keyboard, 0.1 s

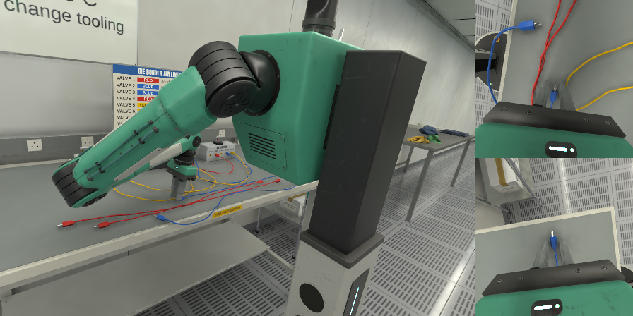R 410 432 1390, 27 94 22, 65 -1 -76, 22. L -171 429 864, -12 99 -12, -74 0 67, 22. Base. Camera 457, 3 29 96, 99 -11 0

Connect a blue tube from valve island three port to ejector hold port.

R> d1 f3 L> f4
